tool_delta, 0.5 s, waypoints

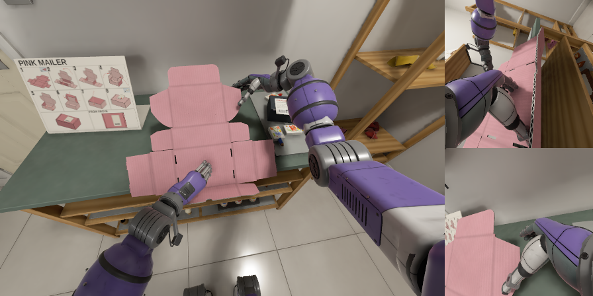R 55 340 530, -80 56 -20, -18 9 98, 96, tips 15 -12 123, 21 106 124, 4 106 125, -12 107 122. L -95 500 258, -12 71 69, -79 35 -49, 96, tips 14 12 123, 21 -105 124, 4 -107 125, -13 -107 122. Base. Head -9 52. Camera 1268, 0 78 62, 100 0 0

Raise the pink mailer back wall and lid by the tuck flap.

R563497544500500499500t500500500i500499500m500499500r500500500 L501502507502498501493t503497500i500500500m500502501 B500500500
